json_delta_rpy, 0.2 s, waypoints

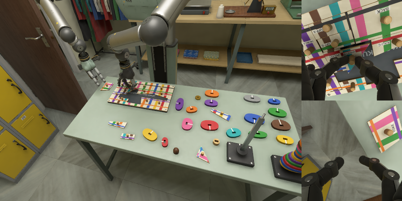R 320 -320 841, 0 0 -100, 32 95 0, 27, tips 0 -23 145, 23 102 129, 0 21 147, -23 102 129. L 303 -46 825, 0 0 -100, 23 97 0, 7, tips 0 13 144, 23 -89 140, 0 -11 146, -23 -78 145. Base. Camera 925 450 1478, -61 -35 -71, -42 90 -10

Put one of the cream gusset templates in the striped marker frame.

{"right": {"position": {"x": -0.1, "y": 1.0, "z": 0.1}, "thumb": {"thumb_x": 0.0, "thumb_y": -0.3, "thumb_z": -0.1}, "index": {"index_x": 0.0, "index_y": 0.1, "index_z": -0.1}, "middle": {"middle_x": 0.0, "middle_y": -0.7, "middle_z": 0.0}, "ring": {"ring_x": 0.0, "ring_y": 0.1, "ring_z": -0.1}}, "left": {"position": {"x": 0.2, "y": 2.0, "z": 0.3}, "rotation": {"roll": 0.1, "pitch": 0.1, "yaw": 0.5}, "grip": 0.00, "thumb": {"thumb_x": 0.0, "thumb_y": -7.7, "thumb_z": -3.0}, "index": {"index_x": 0.0, "index_y": -0.6, "index_z": -0.1}, "middle": {"middle_x": 0.0, "middle_y": 12.9, "middle_z": -5.2}, "ring": {"ring_x": 0.0, "ring_y": 0.3, "ring_z": 0.2}}, "base": {"forward": -0.1, "left": 0.1, "turn_left": 0.0}}
